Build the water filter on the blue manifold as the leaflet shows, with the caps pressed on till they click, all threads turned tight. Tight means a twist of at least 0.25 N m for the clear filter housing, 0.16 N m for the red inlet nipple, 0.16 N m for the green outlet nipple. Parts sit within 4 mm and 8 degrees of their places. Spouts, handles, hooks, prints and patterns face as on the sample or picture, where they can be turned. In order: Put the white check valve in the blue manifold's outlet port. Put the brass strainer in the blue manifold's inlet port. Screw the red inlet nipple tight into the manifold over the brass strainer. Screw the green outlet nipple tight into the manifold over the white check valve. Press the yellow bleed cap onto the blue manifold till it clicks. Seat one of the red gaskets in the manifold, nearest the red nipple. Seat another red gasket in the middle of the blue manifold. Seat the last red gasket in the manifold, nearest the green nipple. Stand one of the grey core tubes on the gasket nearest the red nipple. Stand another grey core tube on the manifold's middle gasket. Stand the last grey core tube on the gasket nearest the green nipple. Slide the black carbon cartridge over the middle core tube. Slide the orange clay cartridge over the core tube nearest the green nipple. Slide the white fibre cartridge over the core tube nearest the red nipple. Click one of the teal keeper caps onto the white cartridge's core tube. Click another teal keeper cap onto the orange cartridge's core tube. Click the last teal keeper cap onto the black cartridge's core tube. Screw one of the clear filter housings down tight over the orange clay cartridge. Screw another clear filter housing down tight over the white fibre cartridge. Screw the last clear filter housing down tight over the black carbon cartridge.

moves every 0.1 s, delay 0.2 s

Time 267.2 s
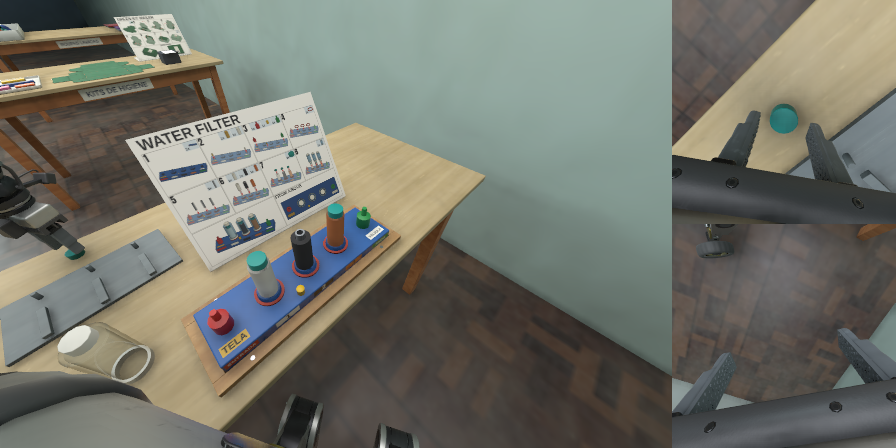C546 R621565270500600500518500598110e626532201 L340616335500600500598500480050e380538279 E515546

hold
hold
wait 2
L500500500500500500467
hold
hold
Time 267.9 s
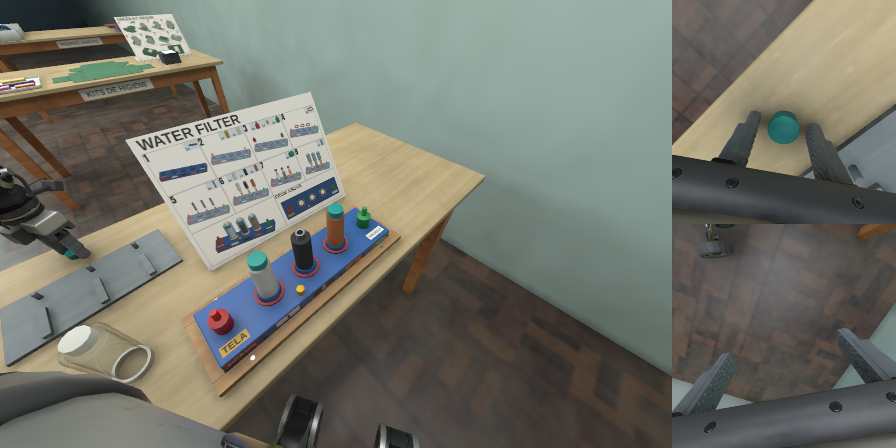C546 R621565270500600500518500598110e626532201 L340618335500600500598500480050e380539281 E515546

hold
L501498500
L503490500
L508481499500501500500
L521473496501502499500
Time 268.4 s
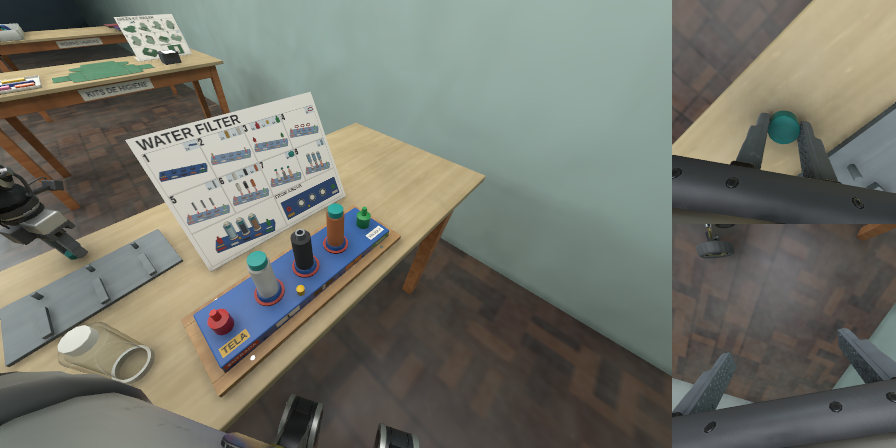C546 R621565270500600500518500598110e626532201 L341617335500600500598500480031e380538279 E515546

L534467495502504499500
L542463495502506499500
L547462495502507499500e492505468
L549462494503507499500e495508474
L549462494503508498500e498508481
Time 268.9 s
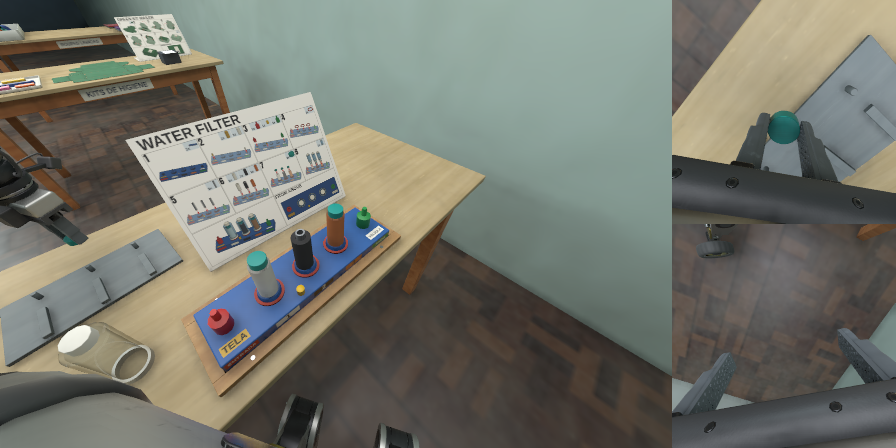C546 R621565270500600500518500598110e626532201 L359598333501600504596500471031e373535261 E515546

L550462494503509498500e498502489
L551464495503510498500e499500493
L554471493502510498500e500502499
L558478493503510497500
L561487493503511497500
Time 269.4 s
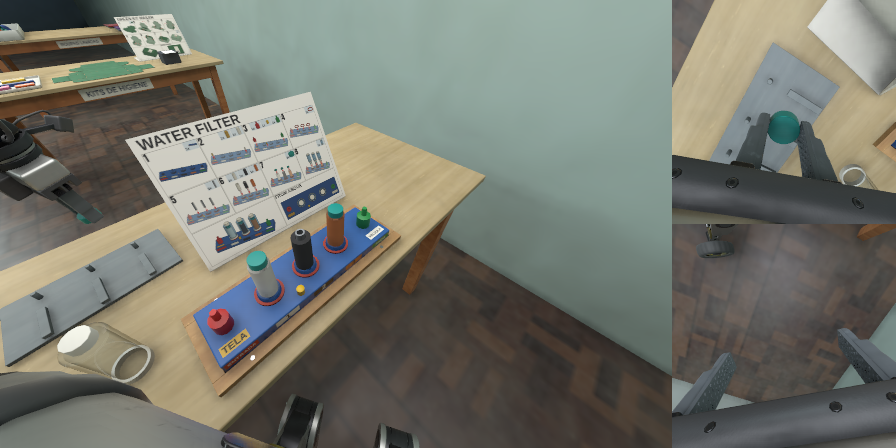C546 R621565270500600500518500598110e626532201 L386579330503599511590502456031e372538254 E515546

L563495493502511497500
L565499493502511496500
L565500492503511496500
L564502492503510496500
L564502492503510496500
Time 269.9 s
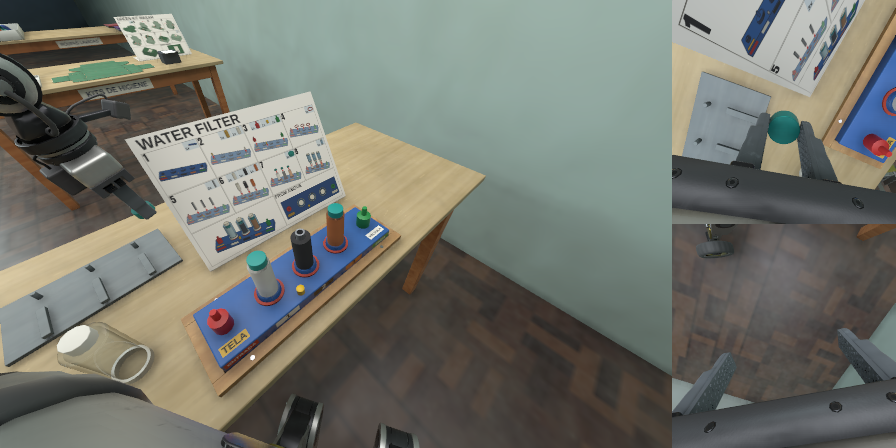C546 R621565270500600500518500598110e626532201 L419575326510598516580501440031e372535259 E515546

L564502492502510497500
L564502492502509497500
L564503492502508497500e520483543
L563502492502507497500
L559502492501506497500
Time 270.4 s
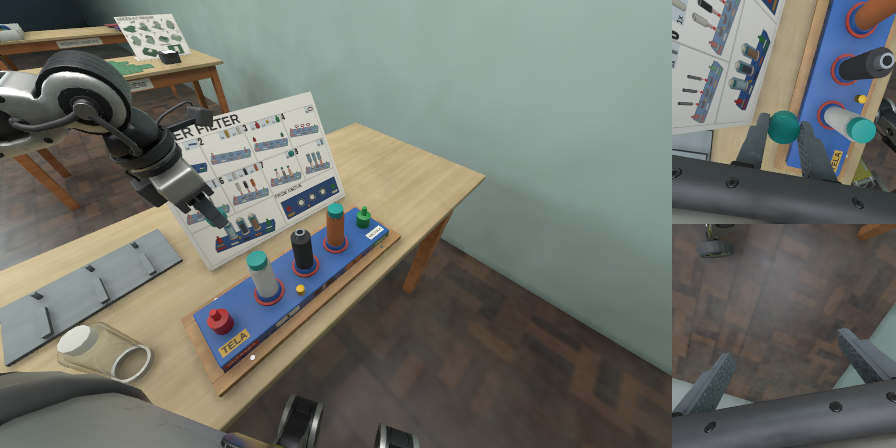C546 R621565270500600500518500598110e626532201 L450576322517597518570501428031e377531274 E515546

L553504492501506497500
L540506495501504498500
L526508497500502499500e520494520
L513507499
hold
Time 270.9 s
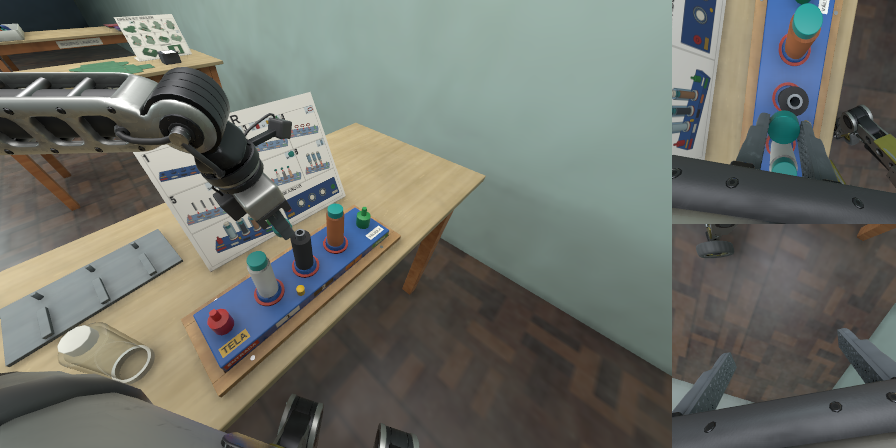C546 R621565270500600500518500598110e626532201 L477578318523596518562500422031e392524296 E515546

hold
hold
L501502501
L503505503
L504506504
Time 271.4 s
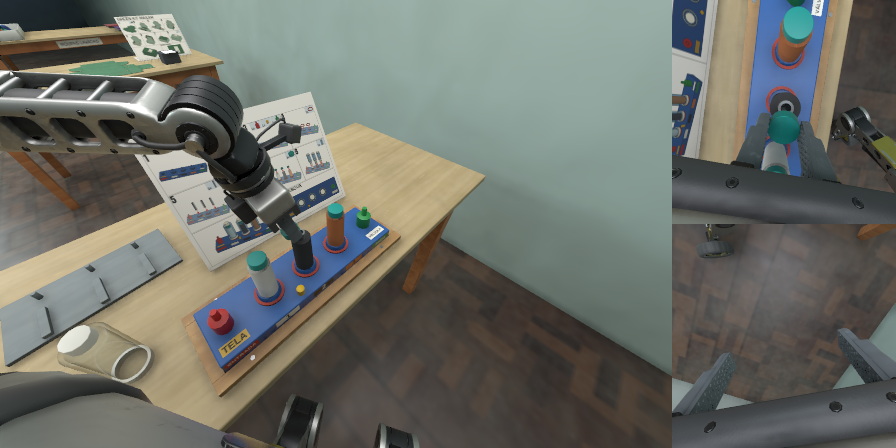C546 R621565270500600500518500598110e626532201 L479580318523596518562500422031e395523299 E515546

L505505505
L505503505
L504502504
L503501502
L502500502
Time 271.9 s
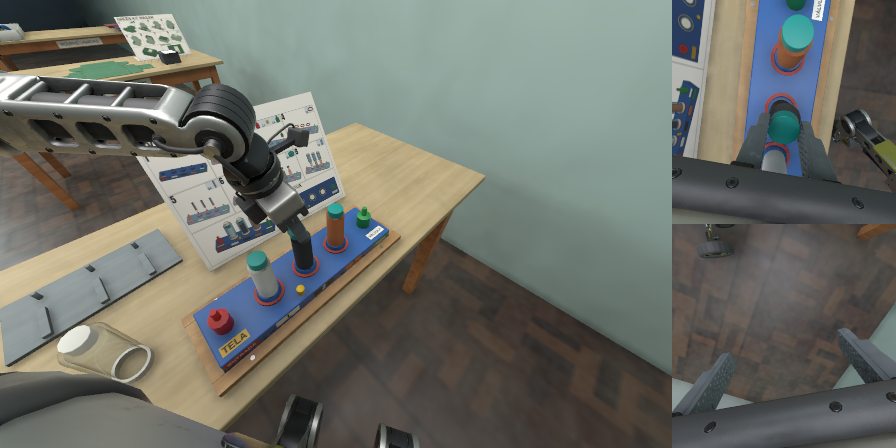C546 R621565270500600500518500598110e626532201 L482582320523596518562500422031e398524301 E515546

L502500501498500503500
L501501500495500506500
L501502500493500509500
L500502500492500510500
L499502500492500510500
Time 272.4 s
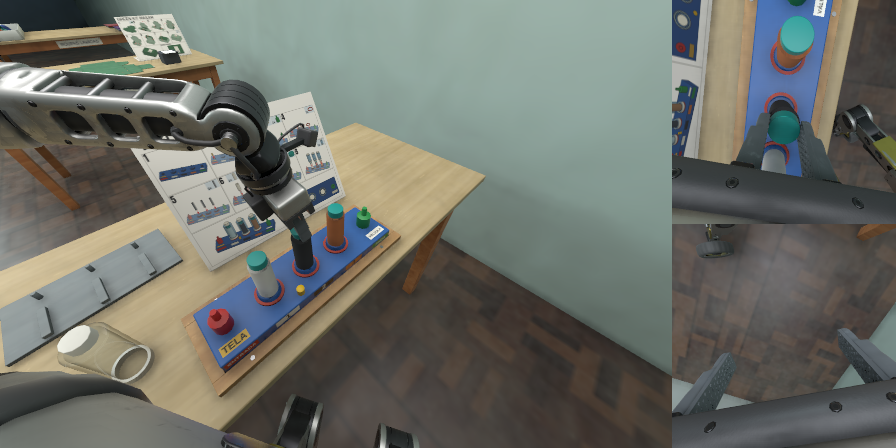C546 R621565270500600500518500598110e626532201 L483582321517598513562500422031e401523304 E515546

L499503499493500509500
L499503499495500507500
L499502499497500504500
hold
hold
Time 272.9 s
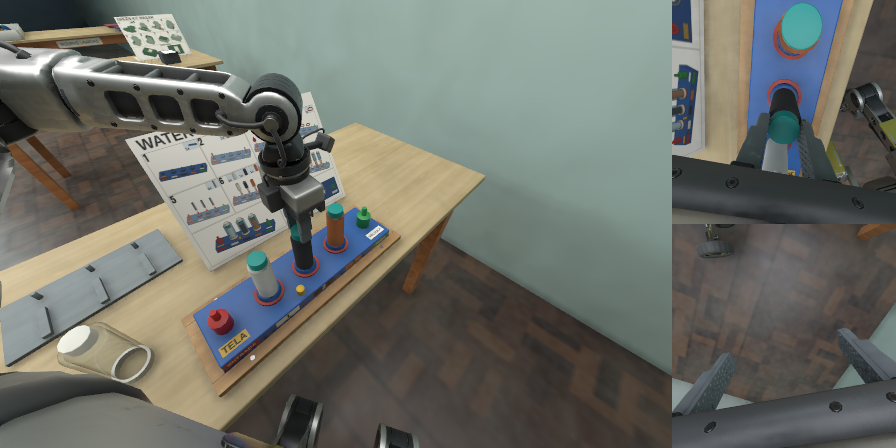C546 R621565270500600500518500598110e626532201 L482584320501600501562500422031e411521310 E515546

L500506500
L500511500
L500515500499500501500
L500519500
L499519499
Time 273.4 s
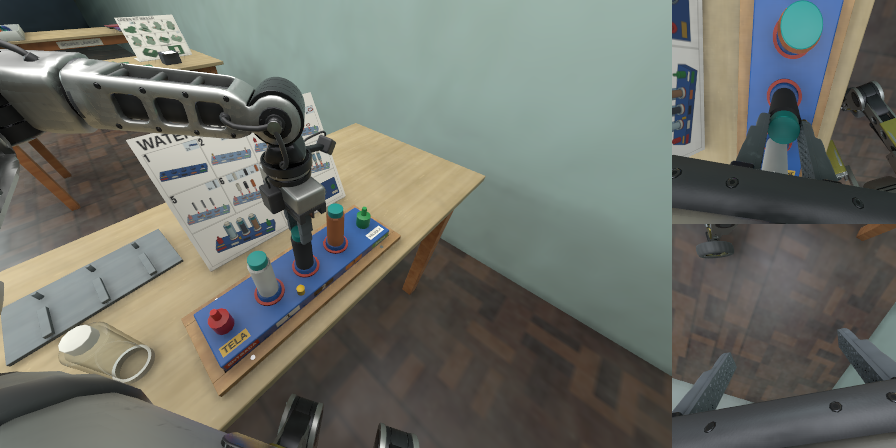C546 R621565270500600501518499598110e626532202 L483585321501600501562500422031e411521311 E515546

L498516499
L498510499
L498505499
L498503499
L499502499
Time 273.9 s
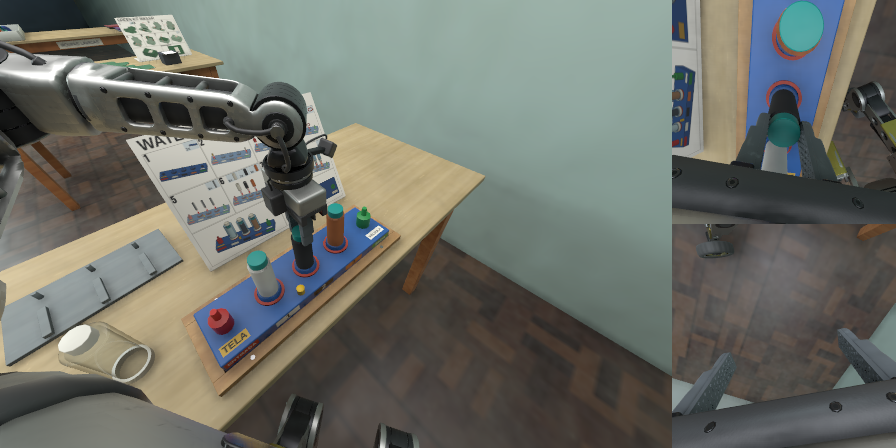C546 R621565270500600500518500598110e626532201 L483586321501600501562500422031e411522310 E515546

L499501499
hold
hold
L499501500500500500522
hold
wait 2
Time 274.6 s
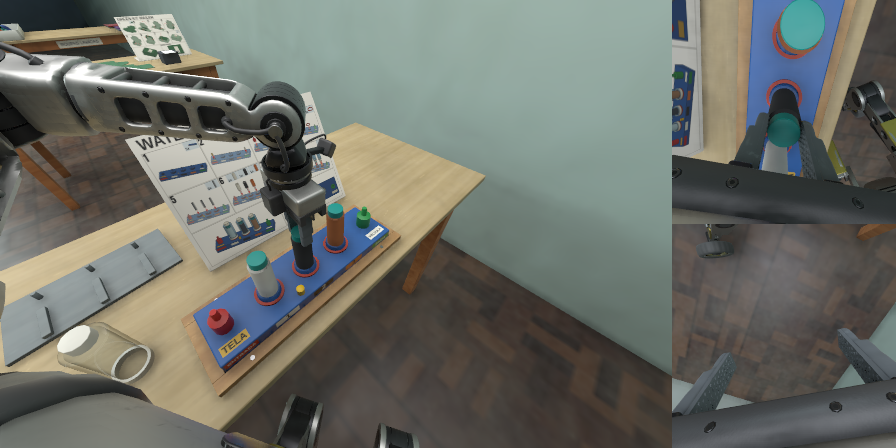C546 R621565270500600500518500598110e626532201 L482586320501600501562500422053e411522310 E515546

L500495500
L498486499e497491497
L487481498500498500500e488490491
L469483495500494500500e472495481
L454489493500491500500
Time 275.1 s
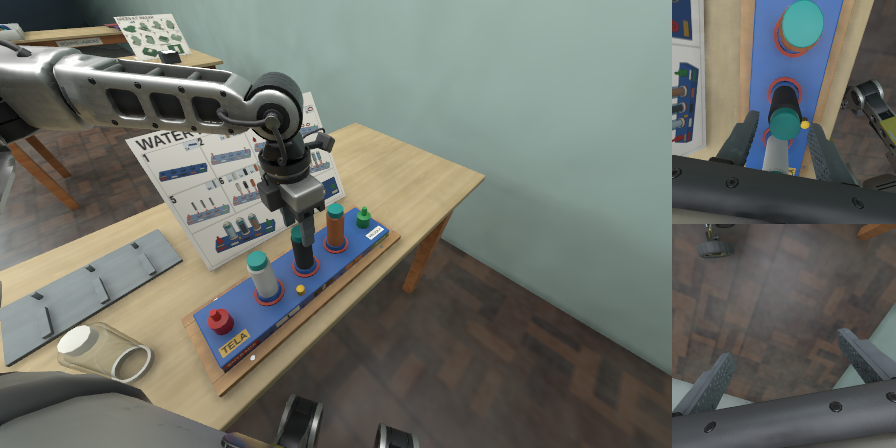C546 R621565270500600500518500598110e626532201 L480581320500600500563500423053e408519308 E515546

L445495491499490500500
L441499490499488500500
L440500490500487501500
L440500490500486501500
L440500491500485501500
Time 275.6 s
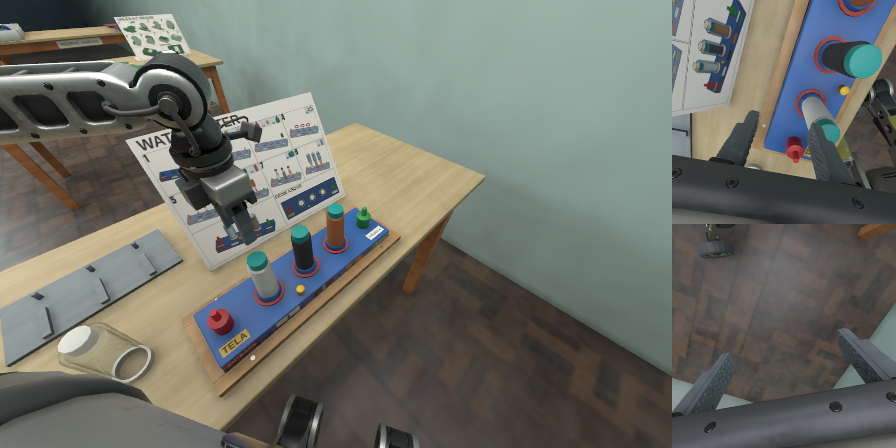C546 R621565270500600500518500598110e626532201 L451578315501600500578500437053e384526287 E515546

L440500491500483501500
L440500491500483501500
L439500491500483501500e490524449
L439500491499482501500
L440500491499481500500
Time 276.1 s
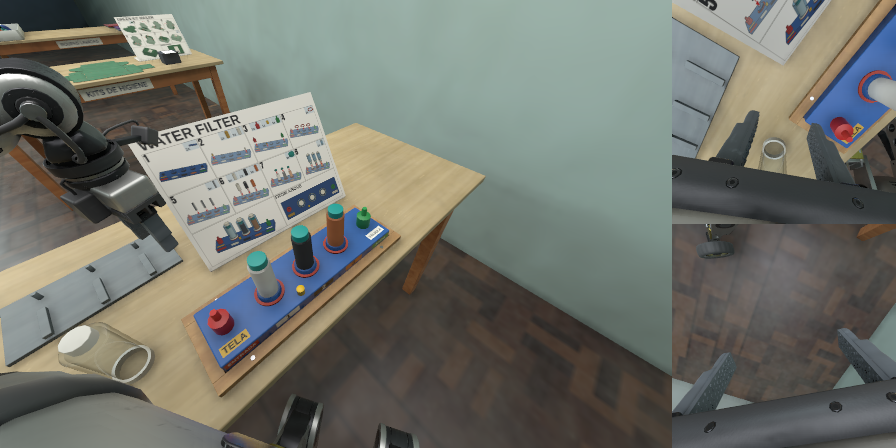C546 R621565270500600500518500598110e626532201 L418578310500600501593500464053e372538256 E515546

L439500490500481500500e500500461
L439500490500482501500e500486463
L439499491500482502500e501482469
L439499492500482501500
L439500491500482501500e502490483
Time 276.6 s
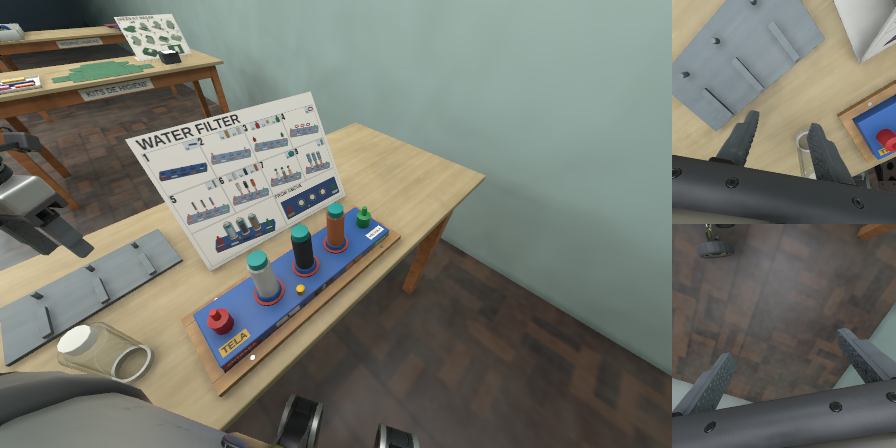C546 R621565270500600500518500598110e626532201 L386578305500600500600500498053e372537236 E515546

L440500491500482501500e501489490
L440499491500483501500e501494495
L440500491500484501500
L440501491500485501500
L440500491500486501500
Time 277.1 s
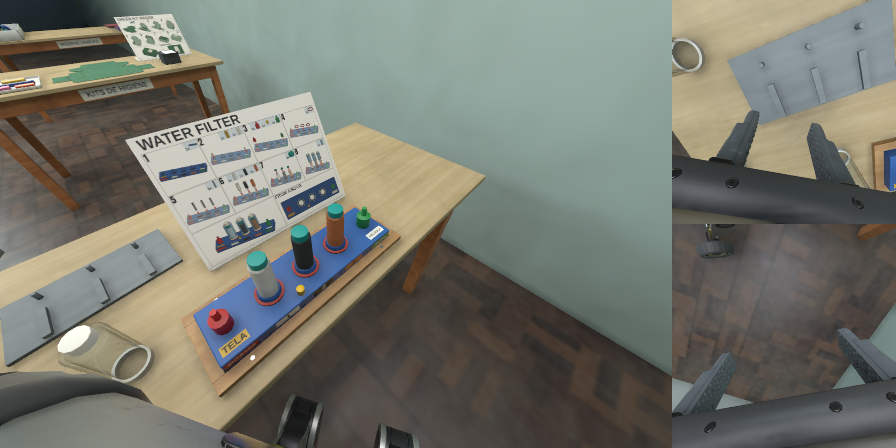C546 R621565270500600500518500598110e626532201 L353578300500600500595500530053e372534231 E515546

L440500492500487501500e497500520
L442500492500488501500
L447501493500491501500
L456503495500493501500
L468507497500496501500
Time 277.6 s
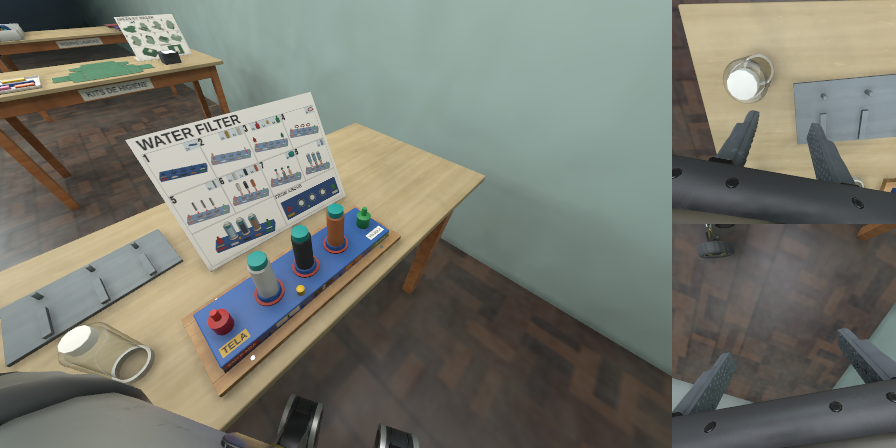C546 R621565270500600500518500598110e626532201 L321578294500600500586500551053e371532243 E515546

L481508499500498501500
L492504500
L498501501
hold
hold
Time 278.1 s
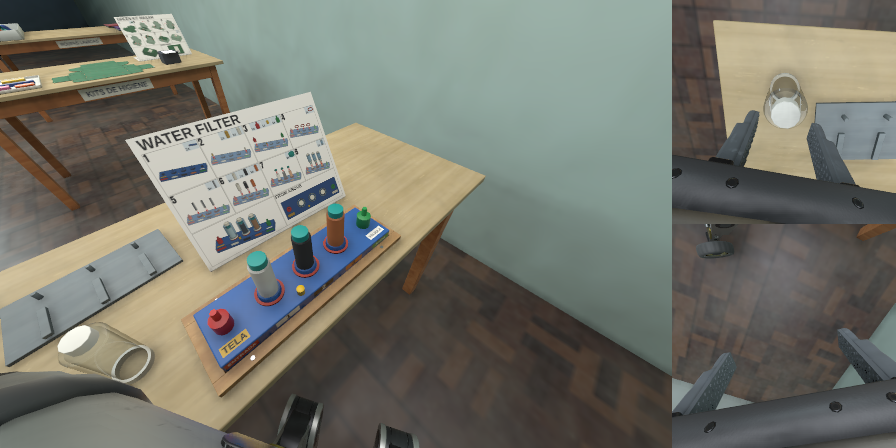C546 R621565270500600500518500598110e626532201 L312580293500600500583500555053e371532253 E515546

hold
L501508500
L501516501
L501519501
L501517500
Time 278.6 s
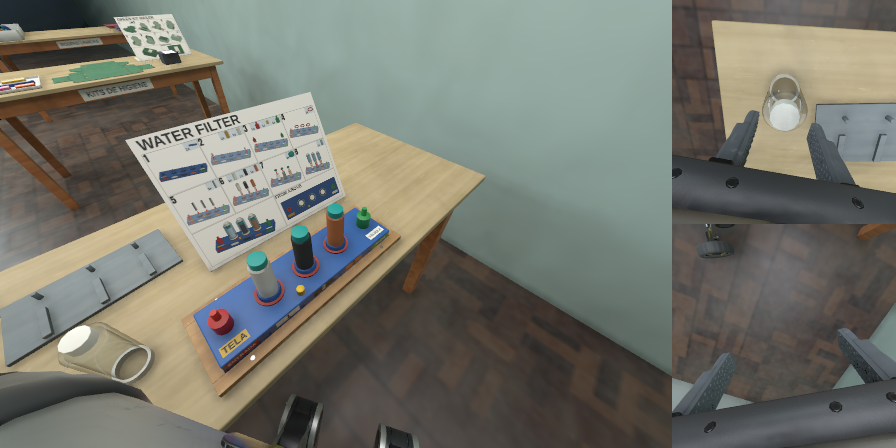C546 R621565270500600500518500598110e626532201 L312584294499600500583500555053e371532252 E515546

L500510499
hold
L500500501
hold
hold
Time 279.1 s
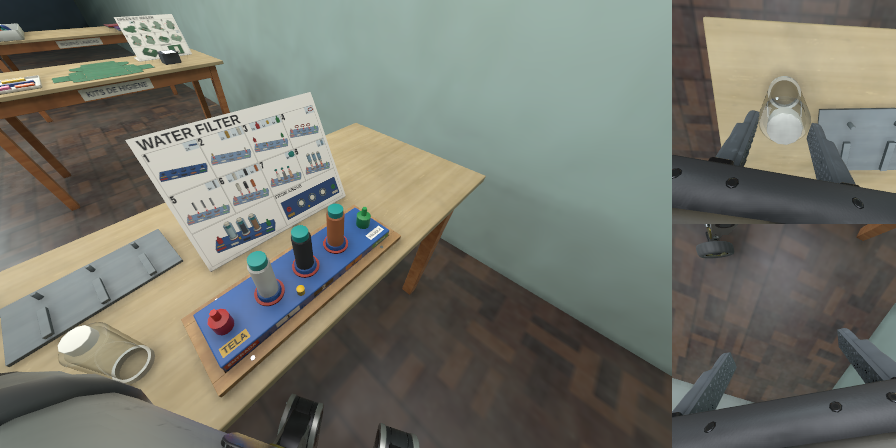C546 R621565270500600500518500598110e626532201 L312588294500600500583500555053e371533252 E515546

hold
L500500500500500500474
hold
hold
hold
L502496499
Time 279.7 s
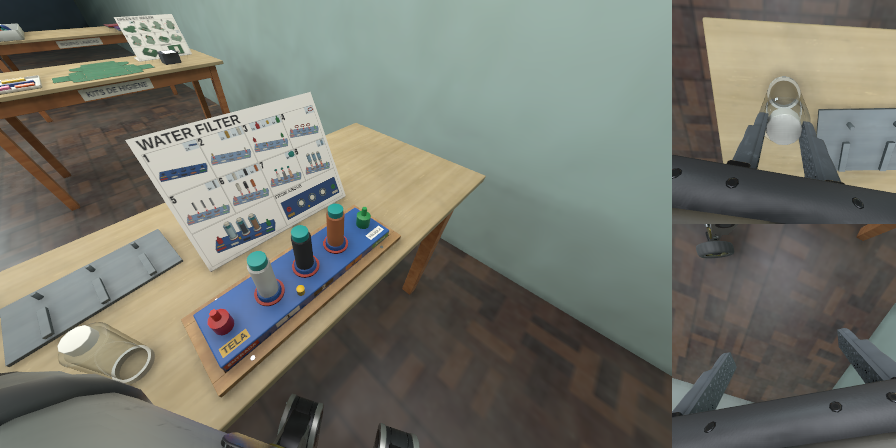C546 R621565270500600500518500598110e626532201 L312588294500600500583500555034e371533252 E515546

L506488496
L515483492500498500490e498500474
L527484487e500501459
L536486484500497499500e503501455
L546488483500496499500e506502453
L555488485500496499500
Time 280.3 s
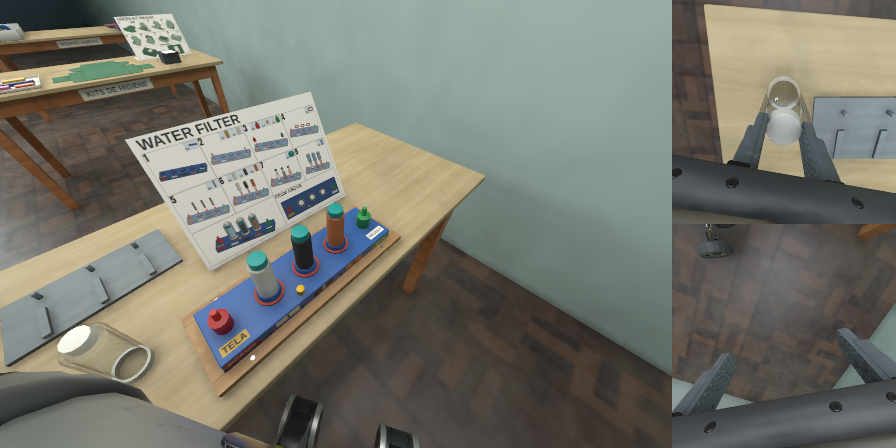C546 R621565270500600500518500598110e626532201 L321582289499600500582501557034e372533235 E515546

L560488488500495499500
L561488493500494499500e511491469
L561489501500494499500e508487481
L561489507500494499500e504492492
L560488513500494499500e499499503
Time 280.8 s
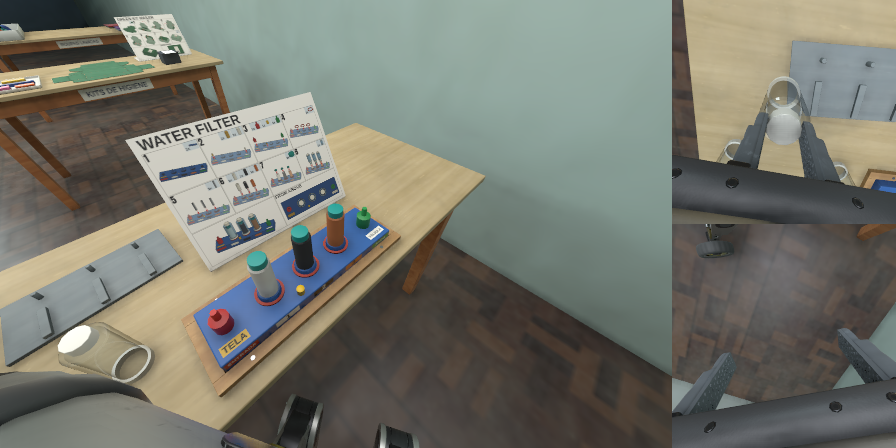C546 R621565270500600500518500598110e626532201 L351575283499600500577501564034e377530216 E515546

L559488517500493499500e495502513
L558489522500493499500e491502523
L556488526500493499500e488502533
L554488529500493499500e488498544
L554489531500492499500e489499551
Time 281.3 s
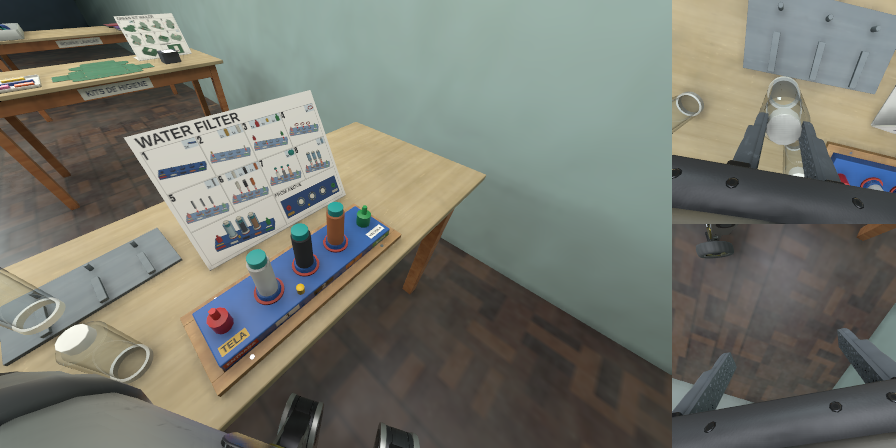C546 R621564270500600500518500598110e626531201 L383568292499600500568501573034e374530224 E515546

L553489533500492499500
L551488533500492499500
L551488533500492499500
L551488534500493499500
L551489534500493500500
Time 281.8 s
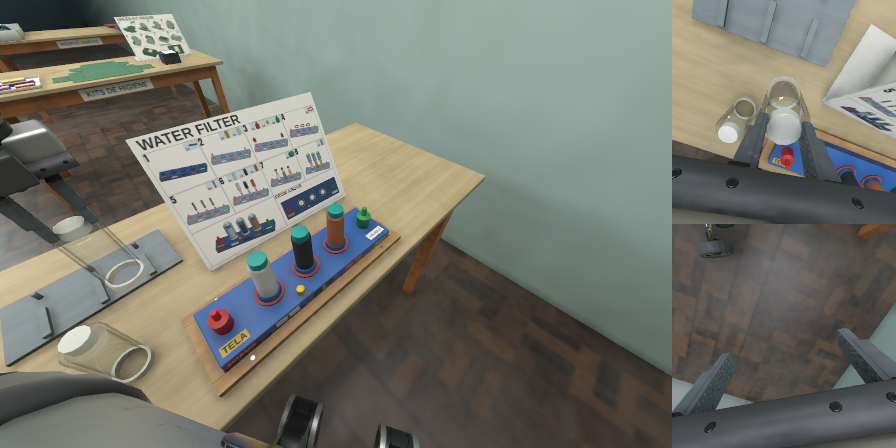C546 R621565270500600500518500598110e626532201 L411563309499600500557501582034e372530257 E515546

L551489533500492500500
Re501500500 L552488531500493499500e533501561
L553488529501493499500e536492552
L554488527501493500500e536480543
L556488524500494500500e539471537
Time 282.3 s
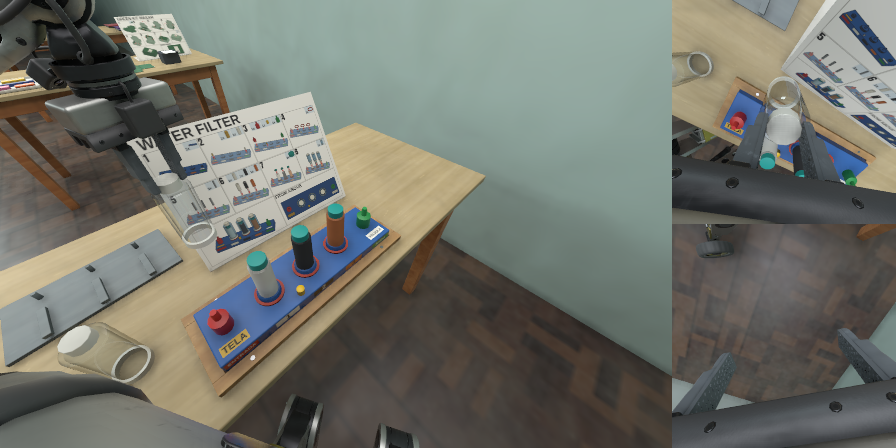C546 R621565270500600500518500598110e626532201 L439556326500600499545501589034e388531292 E515546

L557488520500495500500e541464530
L558488516501495500500e543466525
L559488511501495499500e545467520
L559489506500495499500e547474517
L556490500500496499500
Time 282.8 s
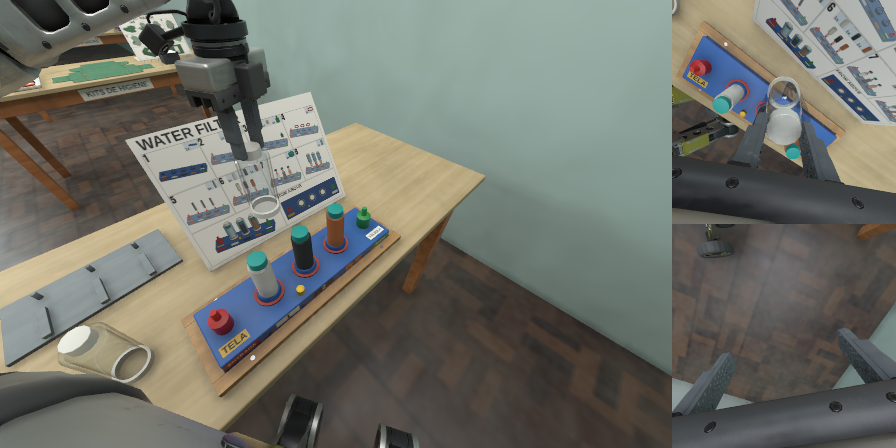C546 R621565270500600500518500598110e626532201 L467551337499600499536501593034e406517306 E515546

L551492495500497499500e542485510
L539497494501498499500e531484504
L526502495501499500500e520490501
L512503497500499500500
hold
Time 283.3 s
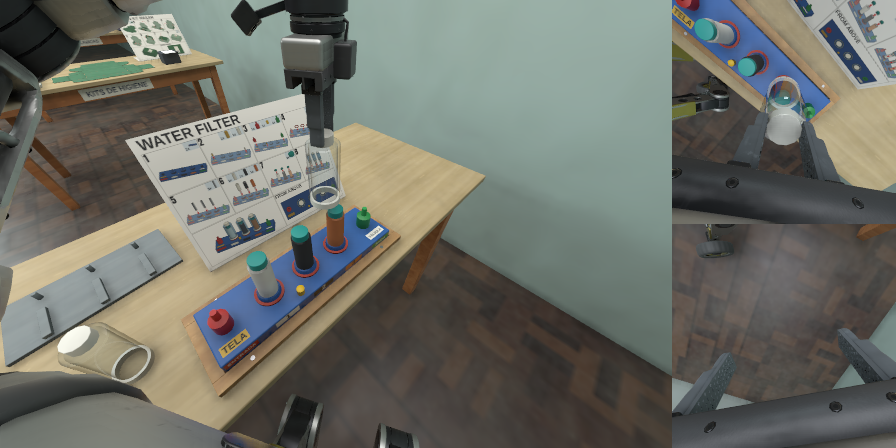C546 R621565270500600500518500598110e626532201 L496547336500600500529500596034e431505313 E515546

L500500500
hold
L500501500
L501507500
L501515500
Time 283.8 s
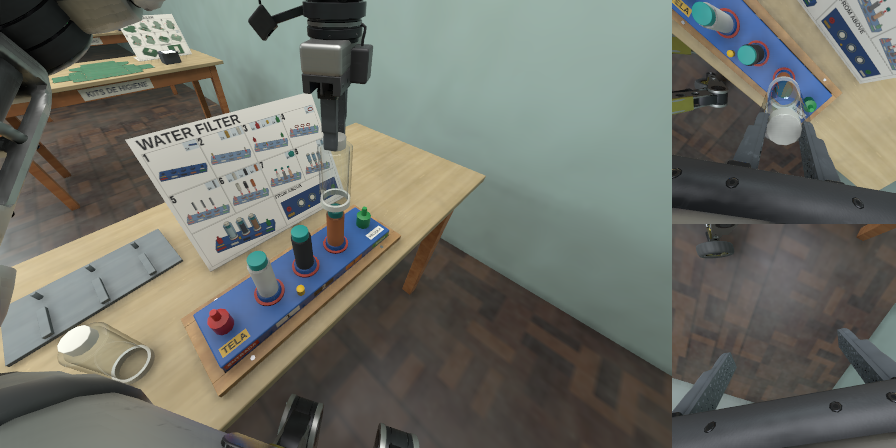C546 R621565270500600500518500598110e626532201 L499547336500600500528500596034e431505313 E515546

L501524500
L500530500
L500532499
L500533500
L500531500
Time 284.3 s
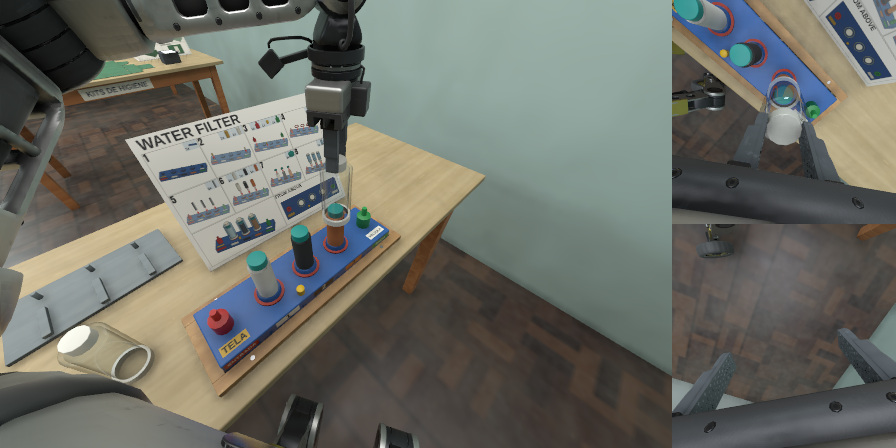C546 R621565270500600500518500598110e626532201 L499560336500600500528500596034e430511314 E515546

L500527500
L500520500
L500514500
L500511500
L500510499
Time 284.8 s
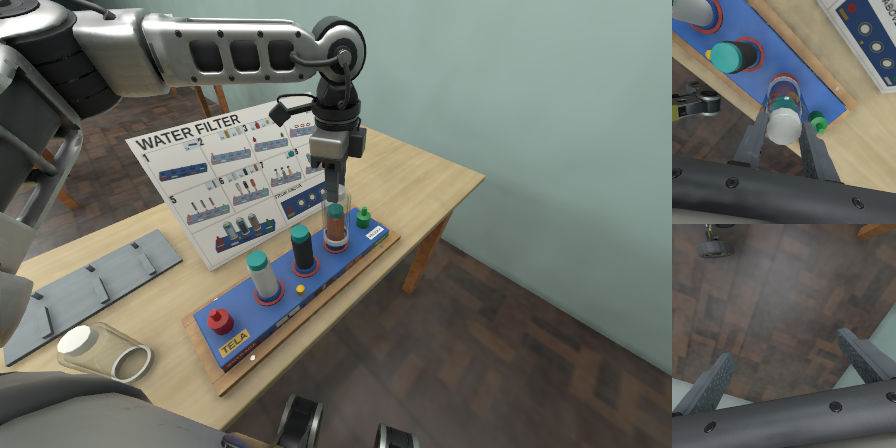C546 R621565270500600500518500598110e626532201 L499574336500600500528500596034e430517316 E515546

L500506500
hold
hold
L500503500500522500500
L501503500500545500500
L501503500500553500500
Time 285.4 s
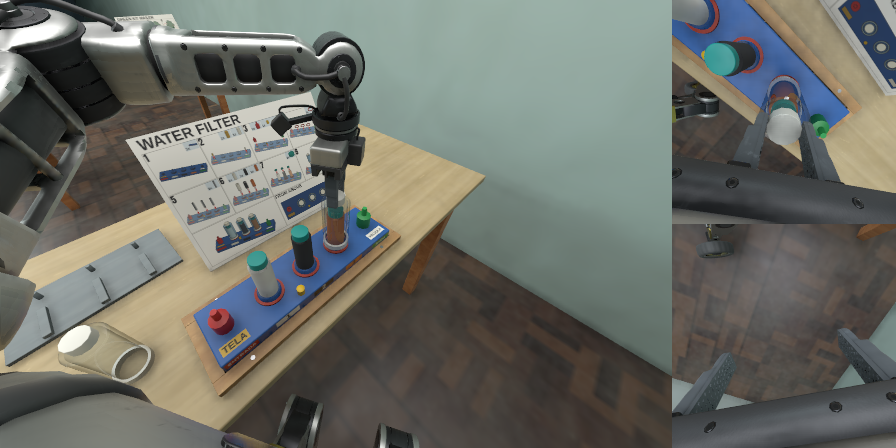C546 R621565270500600500518500598110e626532201 L499576336500600500532500595034e430518316 E515546

L501502500500554500500e501503501
L500502500500554500500
L500502500500554500500
L500502500500554500500
L501502500500554500500
